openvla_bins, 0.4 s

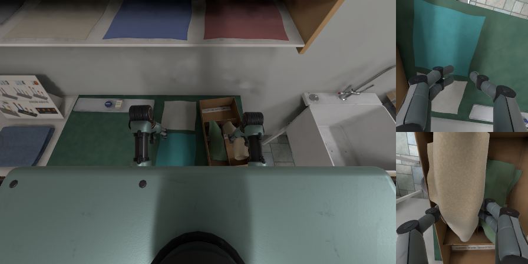R 232 43 782, -1 41 91, -99 14 -7, 55, tips 0 -42 145, 12 30 147, -12 30 147. L -218 27 724, 0 41 91, -99 13 -6, 29, tips 0 24 145, 12 -23 146, -12 -23 147. Base. Head 0 66. Camera 854, 0 -41 -91

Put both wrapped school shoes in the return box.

129 140 154 128 128 128 81 128 128 128 128 128 128 128 128 128 128 128 128 128 128 128 60 128 128 128 128 128 128 128 128 128 128 128 128 128 128
